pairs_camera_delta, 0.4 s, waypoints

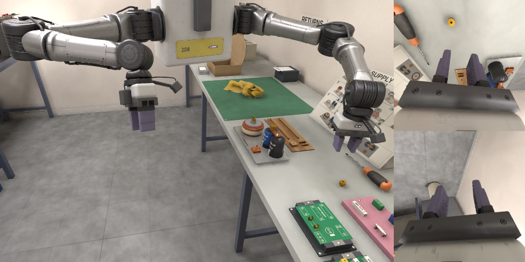R -139 -14 638, 7 99 13, 56 7 -82, 46. L 456 46 765, -1 85 52, -99 -7 11, 32. Base. Camera 1429, 0 -85 -52

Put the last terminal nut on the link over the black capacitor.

R: position x=+0 y=+0 z=+0 | L: position x=+25 y=+60 z=+4 rotation rx=+0.0 ry=-40.2 rz=-24.8 | base forward=+0 left=+0 turn_left=+0.0
